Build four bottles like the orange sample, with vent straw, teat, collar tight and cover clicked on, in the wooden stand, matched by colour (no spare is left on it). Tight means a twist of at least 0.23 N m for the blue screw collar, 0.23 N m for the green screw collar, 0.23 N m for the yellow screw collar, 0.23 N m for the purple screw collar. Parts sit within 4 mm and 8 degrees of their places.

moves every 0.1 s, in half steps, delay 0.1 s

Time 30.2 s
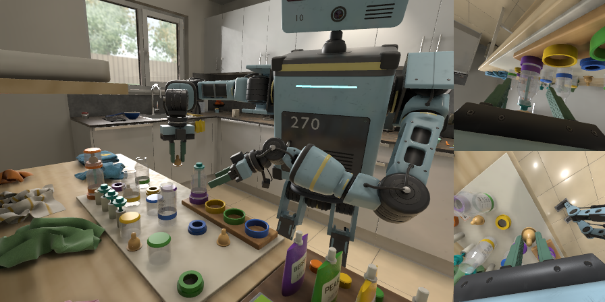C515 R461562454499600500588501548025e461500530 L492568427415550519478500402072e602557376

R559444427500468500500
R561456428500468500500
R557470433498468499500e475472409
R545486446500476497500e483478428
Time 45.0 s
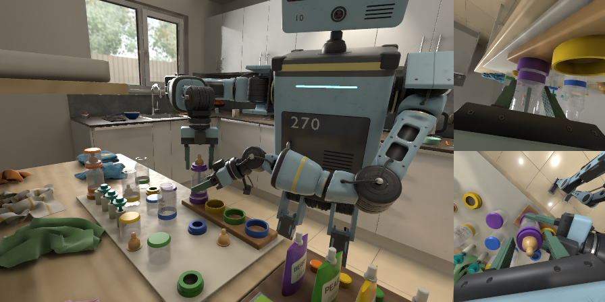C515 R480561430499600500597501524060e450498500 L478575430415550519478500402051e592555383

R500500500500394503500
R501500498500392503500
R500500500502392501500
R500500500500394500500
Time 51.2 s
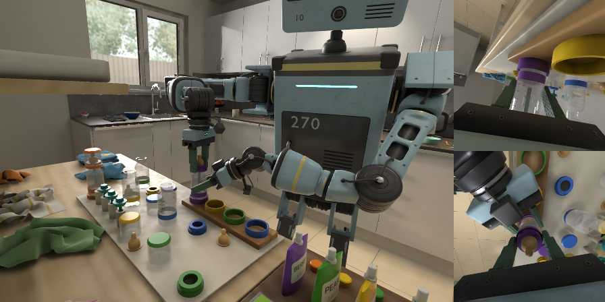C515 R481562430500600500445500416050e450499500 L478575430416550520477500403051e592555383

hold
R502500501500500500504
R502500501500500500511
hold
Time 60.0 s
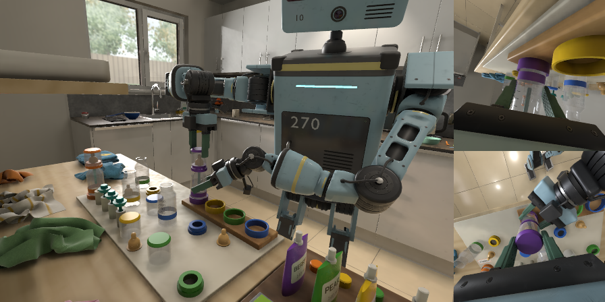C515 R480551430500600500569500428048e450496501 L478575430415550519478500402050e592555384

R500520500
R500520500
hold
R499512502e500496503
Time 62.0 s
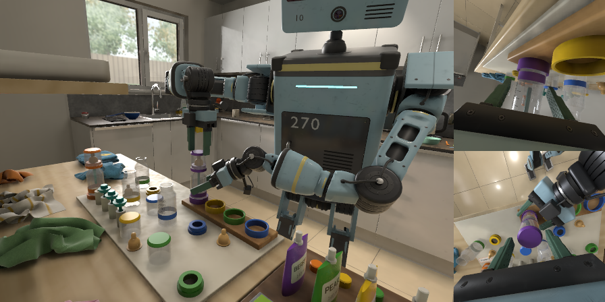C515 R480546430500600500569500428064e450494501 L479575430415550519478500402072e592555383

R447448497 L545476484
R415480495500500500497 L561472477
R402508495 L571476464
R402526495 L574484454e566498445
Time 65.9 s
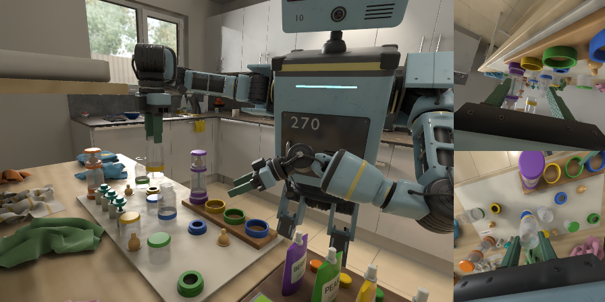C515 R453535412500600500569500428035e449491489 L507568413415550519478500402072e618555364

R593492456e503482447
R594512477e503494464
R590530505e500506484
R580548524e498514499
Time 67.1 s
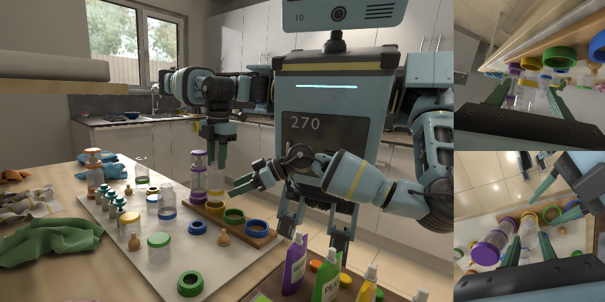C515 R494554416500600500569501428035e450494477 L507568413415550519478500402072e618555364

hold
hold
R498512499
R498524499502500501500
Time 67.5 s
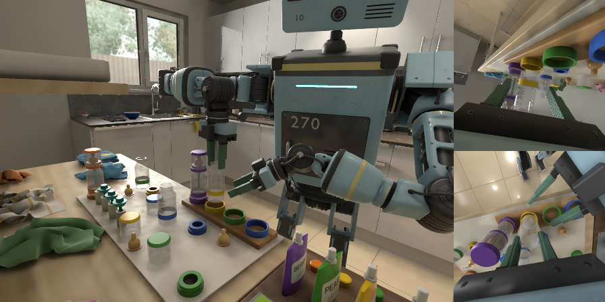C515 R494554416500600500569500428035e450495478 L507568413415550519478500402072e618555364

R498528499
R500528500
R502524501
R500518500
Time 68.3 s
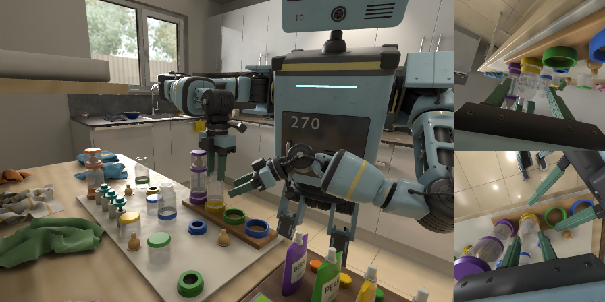C515 R494562416500600500569501428035e450498477 L507568413415550519478500402072e618555364

hold
hold
hold
R500498500
R498482499
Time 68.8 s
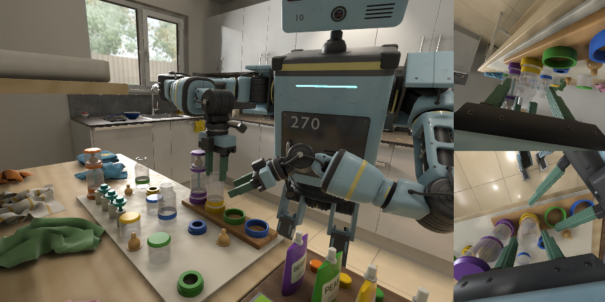C515 R494563416500600500569501428049e450498477 L507568413415550519478500402072e618555364

R494466495
R472464481
R446472465
R425486454
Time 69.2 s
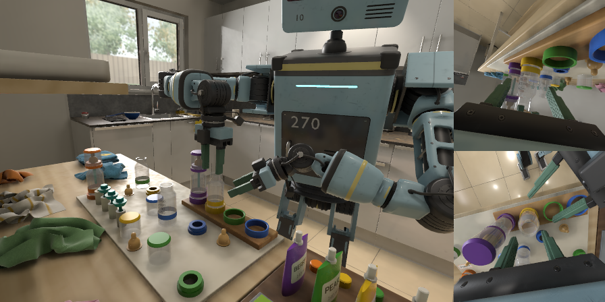C515 R490556413500600500569501428049e450496477 L507568413415550519478500402072e618555364

R415500446500500500497e501494486
R409508447e502496481
R407510453
R403510475
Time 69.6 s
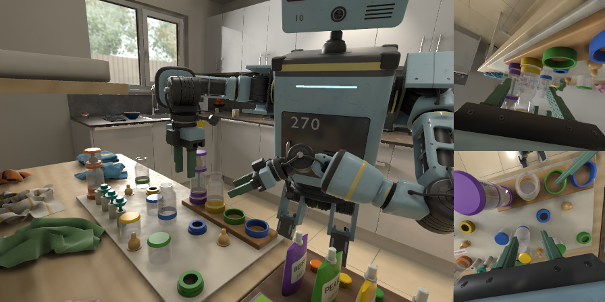C515 R471556401500600501569500428046e450495475 L507568413415550519478500402072e618556364

R398512501
R396512523
R402514535499500502497
R404518539e498502532
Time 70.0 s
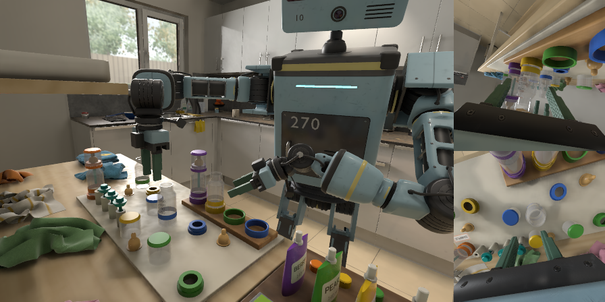C515 R449559402500600500569500428046e450497477 L507568413415550519478500402072e618555364

R404520539502500501496e499500524
R403520536
R405524537
R409518535
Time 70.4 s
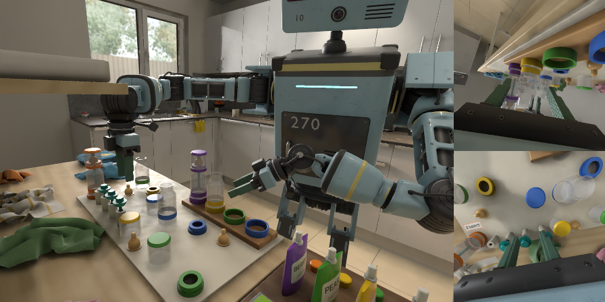C515 R428563411500600501569500428041e449499483 L507569413415550519478500402072e618556364

R419518533
R439514526
R460510515
R482504506
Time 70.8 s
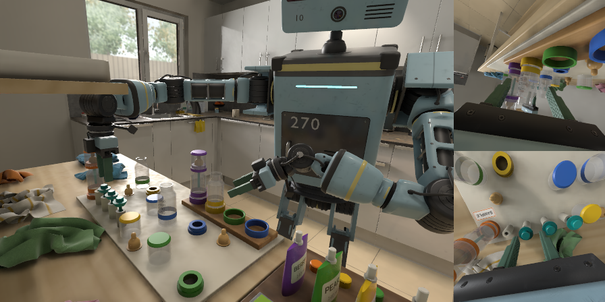C515 R412566417500600501569500428041e449501483 L507568413415550519478500402072e618555364

R494500501
hold
R500500500
R500504500
R500514500
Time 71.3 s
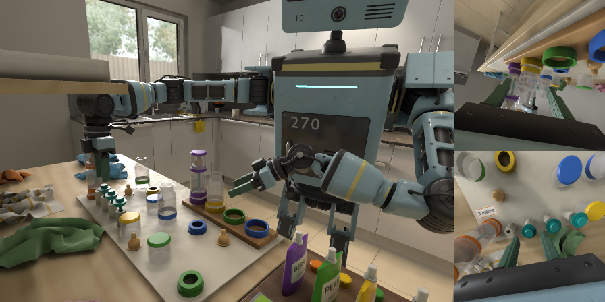C515 R411567417500600501569501428041e449501482 L507568413415550519478500402072e618555364

R500526500
R500528500
R500526500498502499473e501502498
R500514500
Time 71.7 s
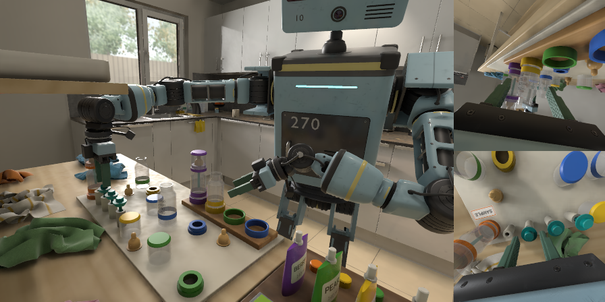C515 R411571418500600501569501428041e449503482 L507568413415550519478500402072e618555364

R500506500
hold
hold
R500484500500500500495
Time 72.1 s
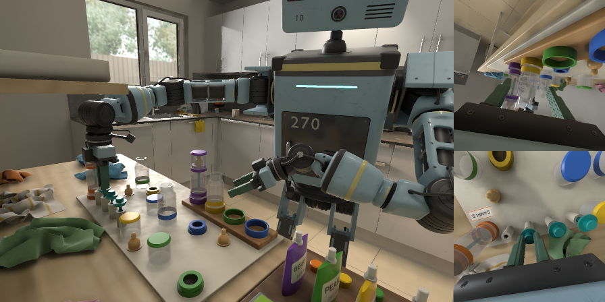C515 R410573418500600500568500427019e449503481 L507568413415550519478500402072e618555364

R500460500
R502430501
R512414501
R544424499
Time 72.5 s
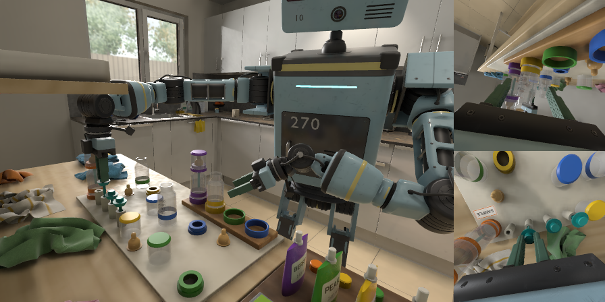C515 R411565418500600500568500427019e449500483 L507568413415550519478500402072e618555364

R578446498
R596462497e501484534
R604470497e502486530
R608476498e503490522
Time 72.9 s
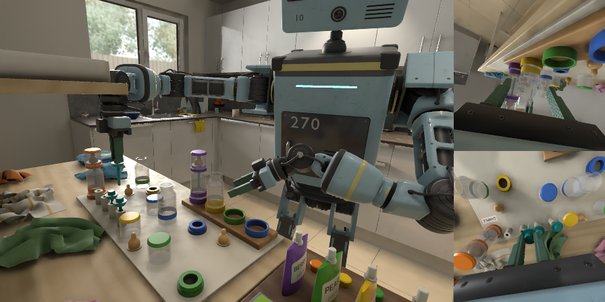C515 R425552417499600500569500427019e449496490 L507568413415550519478500402072e618555364

R609478497
R608478495
R609478497
R609476497
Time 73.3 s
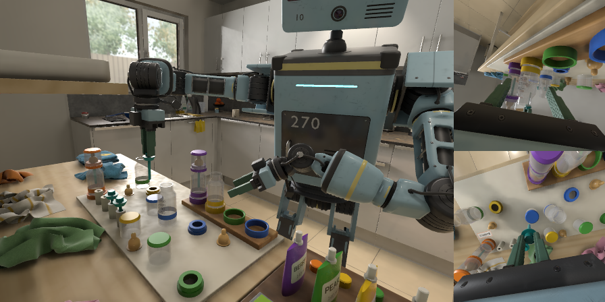C515 R448546417499600500569500427019e450494493 L507569413415550519478500402072e618555364

R606476497
R609476497e499480472
R606478497
R604482497
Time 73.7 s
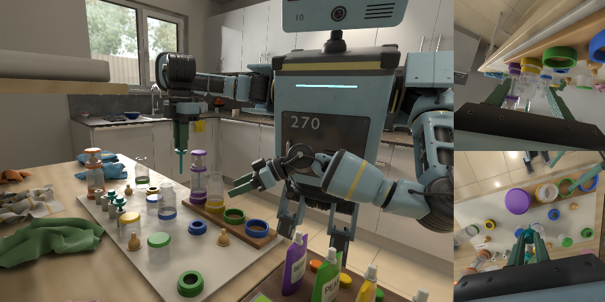C515 R472541416499600500569500427019e450491489 L507569413415550519478500402072e618555364

R594486497
R571496497
R548502497
R524504498
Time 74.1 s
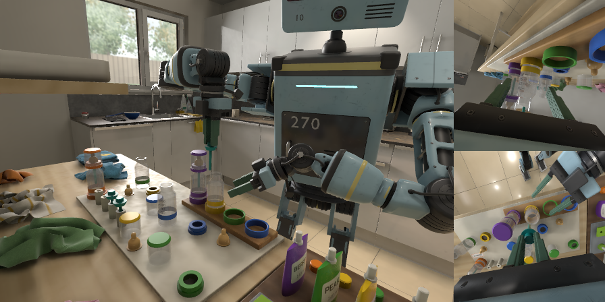C515 R491538416499600500569501427019e450488480 L507568413415550519478500402072e618555364

hold
hold
hold
R498516499
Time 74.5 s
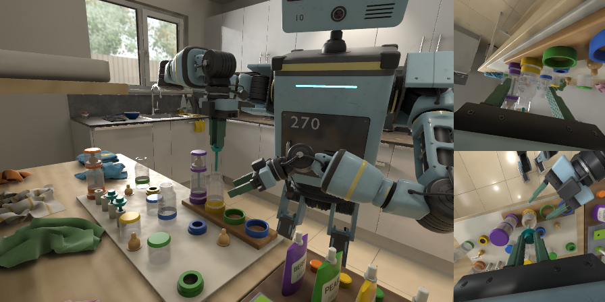C515 R494538416500600500569500427019e450488478 L507568413415550519478500402072e618555364

R498536499500498500500
R497556500e498518503
R497566500e498522503
R500560500e497522500
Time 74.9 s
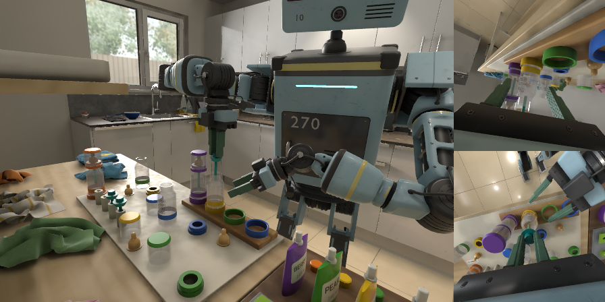C515 R494548416500600500569500428019e450491478 L507568413415550519478500402072e618555364

R500546500
R500532500
R500522500
R500512500
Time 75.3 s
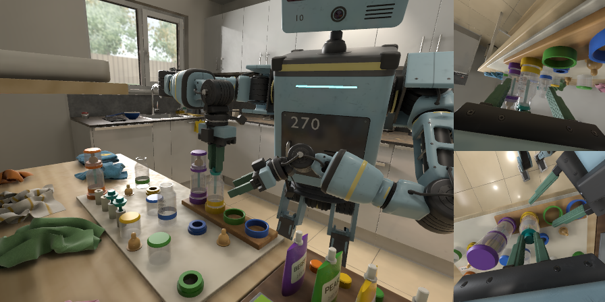C515 R494557416500600500569500428019e450495478 L507568413415550519478500402072e618555364

hold
hold
R500502500500500500514
hold
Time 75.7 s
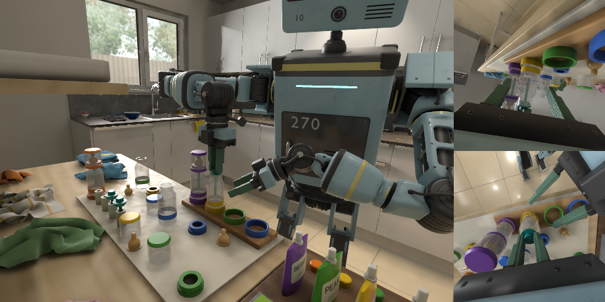C515 R494558416500600500569500428021e450496478 L507568413415550519478500402072e618555364

hold
hold
R500488500
R497470500
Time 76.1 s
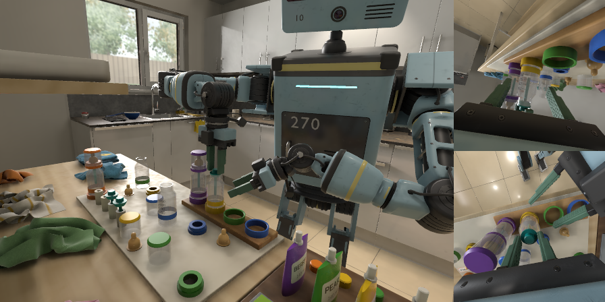C515 R494558416500600500569500428033e450496478 L507568413415550519478500402072e618555364

R486450505500498500500
R470430512500494500500
R444434522500490500500
R419460533500486500500
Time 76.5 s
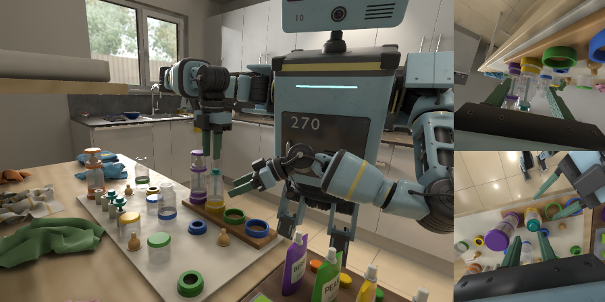C515 R489545418500600500572500430033e449492482 L507568413415550519478500402072e618555364

R402488540500482500500
R398504542502480501500
R400522541502482501500
R405538537502482501500e511512554
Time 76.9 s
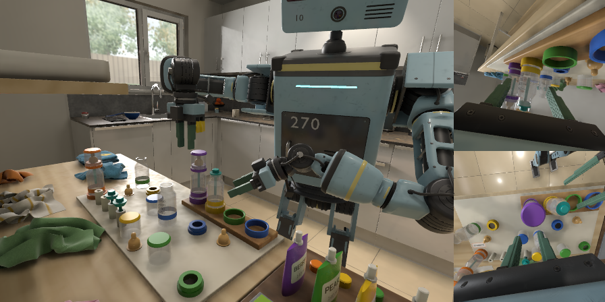C515 R468543426500600500580500440033e450494498 L507568413415550519478500402072e618555364

R410552537502484501500e510510549
R414558535499484502500
R416562533499484502500
R414560532500484503500
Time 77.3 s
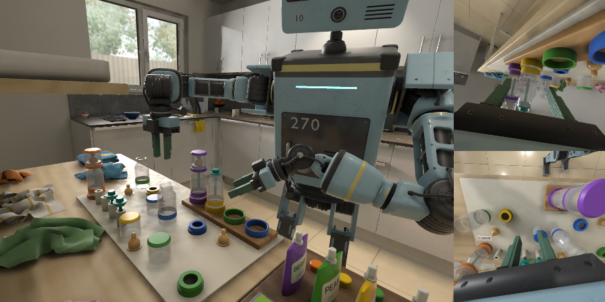C515 R449555434501600500587499451033e452497509 L507569413415550519478500402072e618556364

R416562533502484501500
R414562535500484500500
R419560533499484502500
R423558531499486502500
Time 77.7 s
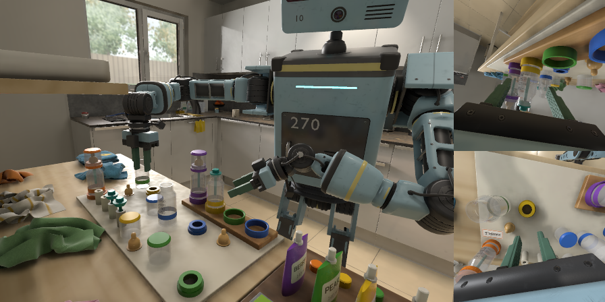C515 R430569441501600500592499462033e453500512 L507568413415550519478500402072e618556364

R433548527500488503500
R454534517502490501500
R473520509
hold
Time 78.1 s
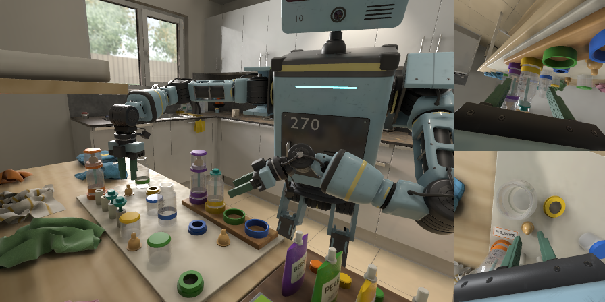C515 R417578446501600501595500470033e453502511 L507568413415550519478500402072e618556364

R500500500499500502500
hold
hold
R500512497500500500497
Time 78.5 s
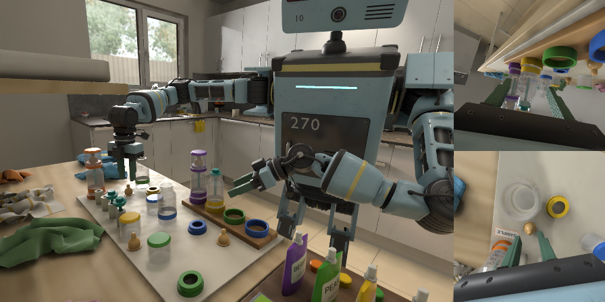C515 R417578447500600500595500470033e453502510 L507568413415550519478500402072e618556364

R501524498500500500496
R503536500
R500542500
R500536500e497502488
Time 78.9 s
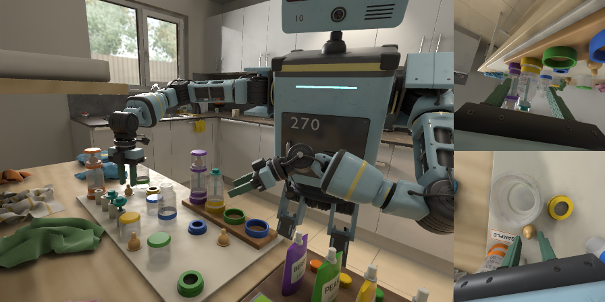C515 R417584446500600500595500470033e452503509 L507568413415550519478500402072e618556364

R500524500
R498512499
R502508501500502500497
R501502498
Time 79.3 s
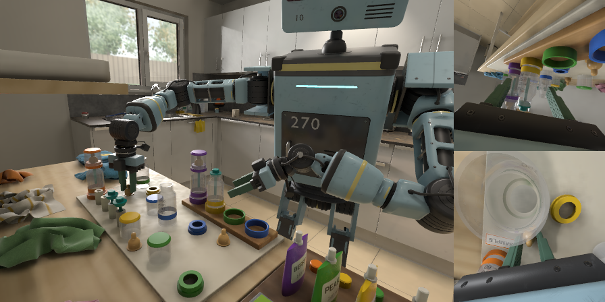C515 R417589446500600500595500470027e452504507 L507569413415550519478500402072e618555364

hold
hold
R507486495500496500500
R515468487500492500500
R535454471500486500500
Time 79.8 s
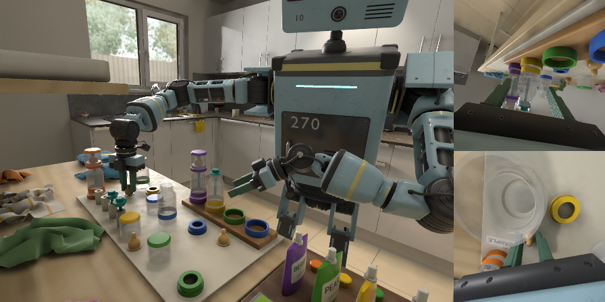C515 R417588446500600500595500470026e452504507 L507569413415550519478500402072e618555364

R557452456500478500500
R570450446500472500500
R576452442500472500500
R577450441500472500500
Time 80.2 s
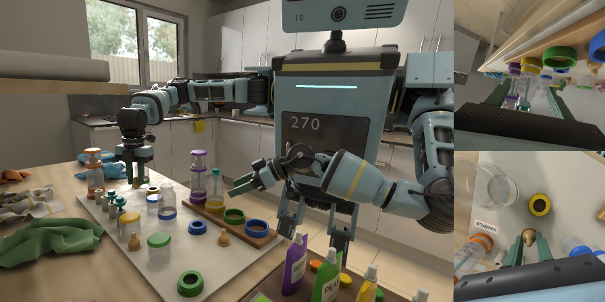C515 R429578437500600500599500485026e452502507 L507568413415550519478500402072e618555364

R577452441501470498500e491484463
R578452439501470498500
R578452439500470500500
R580452440500470500500
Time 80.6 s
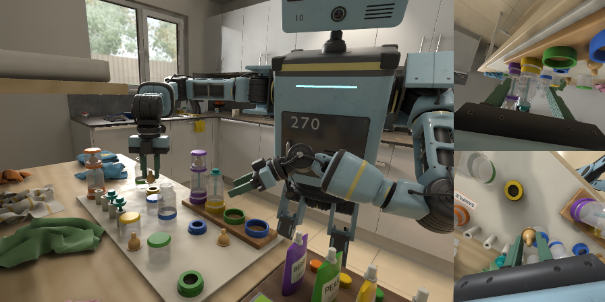C515 R446567424500600500600500508026e450499499 L507568413415550519478500402072e618555364

R578454442501470498500
R583460443501468498500e496482436
R586466448498466499500e501480434
R594470477500466500500
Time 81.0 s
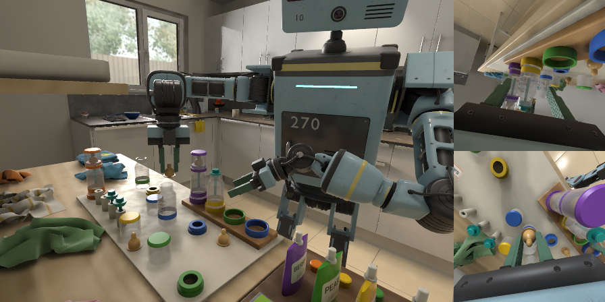C515 R463557412500600500595500531026e449496486 L507568413415550519478500402072e618555364

R597472510500466500500
R592476529500468500500
R585482534501472498500
R566488529501478498500
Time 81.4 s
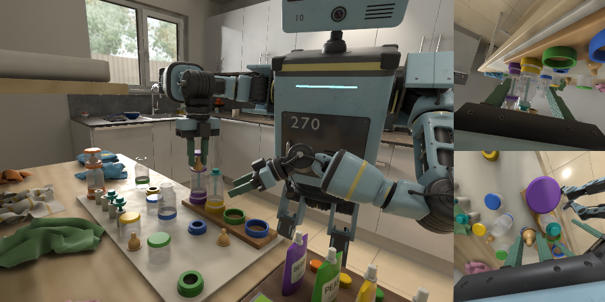C515 R484551411499600500584501554026e450493480 L507568413415550519478500402072e618555364

R544492519500486497500
R521496509500494497500
R505500504500498500500
hold
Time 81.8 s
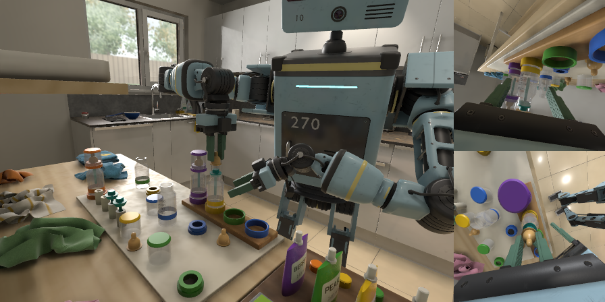C515 R494549416500600500577500564026e450492478 L507568413415550519478500402072e618555364

R500500500
R500502500
R500510500
R500518500501500498500e500500500
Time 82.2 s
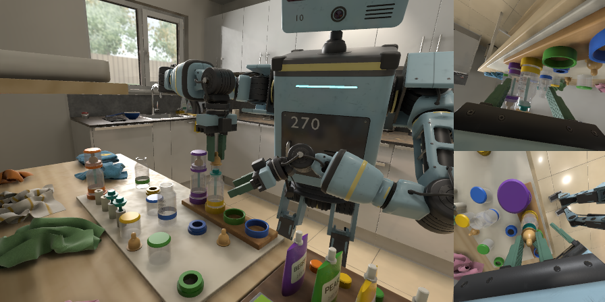C515 R494549416500600500577500564026e450492478 L507568413415550519478500402072e618555364

R500522500
R498520499
R500520500
R500516500
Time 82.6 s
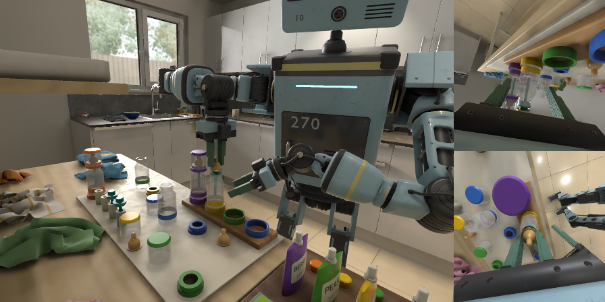C515 R494554416500600500577499564026e450493478 L507568413415550519478500402072e618555364

R500510500
hold
hold
R500500500500500500514
hold
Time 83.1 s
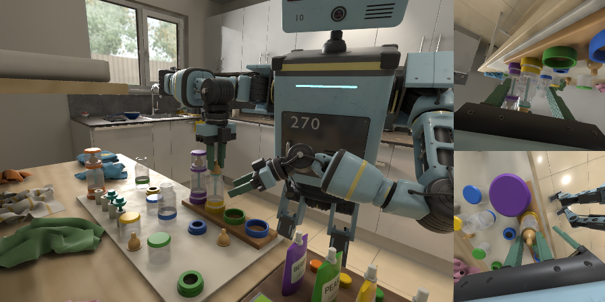C515 R494556416500600500577500564026e450494478 L507568413415550519478500402072e618555364

hold
hold
R500496500
R499482502
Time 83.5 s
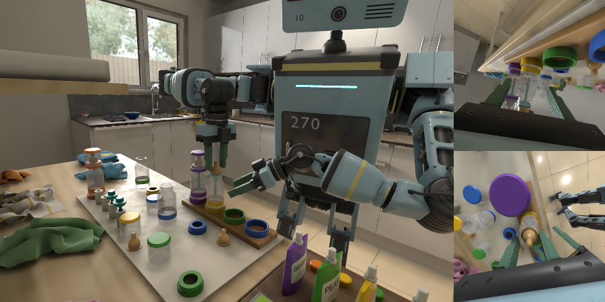C515 R494555416500600500577500564040e450494478 L507568413415550519478500402072e618555364

R493462505500498500504
R472446516500490500500
R448440531500480500505
R427458545500470500500
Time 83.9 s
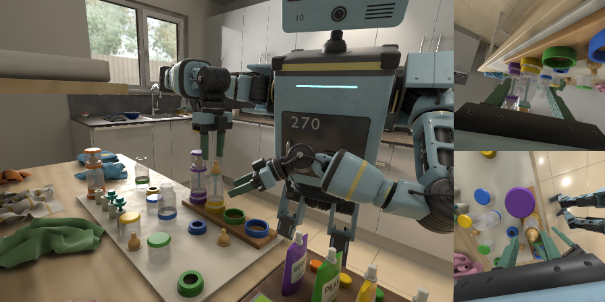C515 R490546418500600500573500568049e449492482 L507568413415550519478500402072e618555364

R415482553500464500506
R408504555502464501500
R410524554502464501504
R419550548502468501500
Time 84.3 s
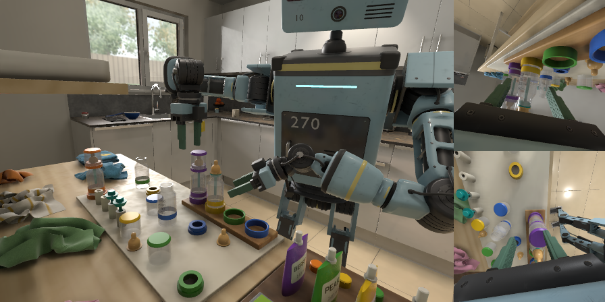C515 R471544430501600500554499584059e450494501 L507568413415550519478500402072e618555364

R428570543500470503503
R435580541499472502500
R438580538499474502504
R438582538502474501500
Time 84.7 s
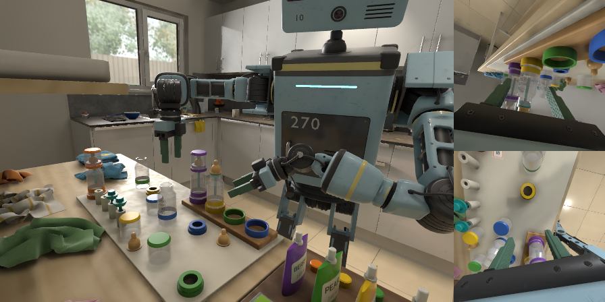C515 R456559439501600500534500594066e454498514 L507568413415550519478500402072e618555364

R439582536502476501503
R442578536499476502500
R446572534499478502500
R457554525499482502500
